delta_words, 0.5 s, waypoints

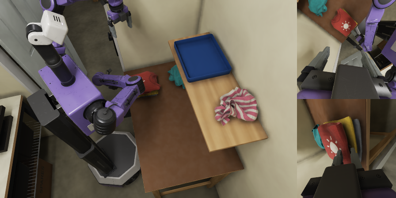R -254 1144 821, 74 65 16, -64 76 -14, 25. L -198 693 861, 0 100 -1, -74 0 -67, 94. Base. Camera 1223, -7 85 52, 100 8 0

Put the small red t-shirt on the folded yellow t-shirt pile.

R left 1 up 40 tipaway 2 cw 8 tipleft 18 open 18 L right 0 tipaway 0 B500500501
